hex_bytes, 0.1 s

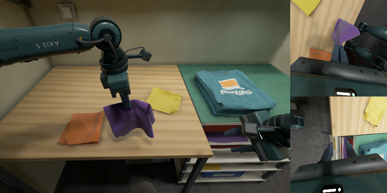R 267 382 244, -25 89 39, -21 -44 87, 38. L -57 299 325, 14 99 0, 17 -2 -99, 4. Base. Head 0 40. Camera 1297, 0 64 77, 100 0 0

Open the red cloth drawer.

800800800800800800A70800800800800800800FB6800800800800800
